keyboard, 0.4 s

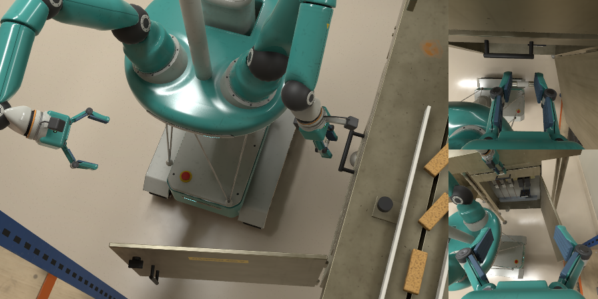R -347 1191 512, 85 53 -9, -21 16 -97, 96. L 171 1371 572, 37 92 -13, -34 0 -94, 37. Camera 2320, -6 92 38, 100 6 0

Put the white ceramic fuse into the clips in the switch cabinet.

R> f36 L> f36 w1 x10
